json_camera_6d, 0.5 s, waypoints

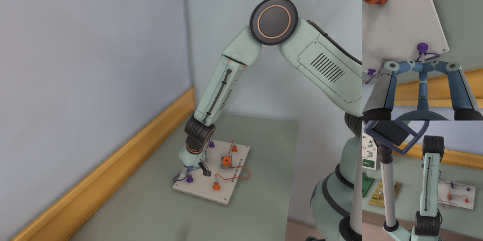R 26 191 905, -13 66 74, -99 -6 -12, 0, tips 0 -6 133, 5 5 133, -6 5 133. Base. Camera 1460, -10 -88 -47
{"arm": {"position": [0.026, 0.191, 0.905], "rotation": [0.028, 0.752, -0.659, -0.991, -0.065, -0.115], "gripper": 0.000, "thumb": [0.000, -0.006, 0.133], "index": [0.005, 0.005, 0.133], "middle": [-0.006, 0.005, 0.133]}, "base": [0.000, 0.000, 0.000]}

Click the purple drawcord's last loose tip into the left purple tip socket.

{"arm": {"position": [0.026, 0.190, 0.904], "rotation": [0.028, 0.753, -0.658, -0.991, -0.064, -0.115], "gripper": 0.022, "thumb": [0.000, -0.019, 0.132], "index": [0.018, 0.010, 0.132], "middle": [-0.017, 0.009, 0.133]}, "base": [0.000, 0.000, 0.000]}
